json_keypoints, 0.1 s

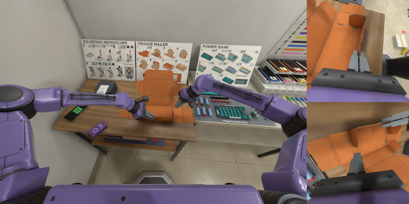R 519 -145 907, 4 45 -89, 7 89 45, 0. L 457 12 870, -1 -67 -74, -100 3 -1, 7. Base. Head 0 52. Camera 125 0 1436, 62 0 -78, 0 -100 0
{"right": {"points": [514.3, -199.5, 1014.3, 518.1, -154.2, 902.8, 519.6, -136.4, 911.9]}, "left": {"points": [458.4, 92.7, 959.5, 443.4, 12.8, 870.3, 470.1, 12.0, 870.5]}, "base": [0.0, 0.0, 0.000], "head": [0.000, 0.901]}

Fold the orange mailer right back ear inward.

{"right": {"points": [546.6, -269.6, 989.5, 552.7, -207.2, 886.7, 554.1, -191.0, 898.6]}, "left": {"points": [459.0, 92.7, 959.0, 446.9, 12.7, 869.8, 467.1, 12.0, 870.0]}, "base": [0.1, 0.0, 0.000], "head": [0.001, 0.900]}
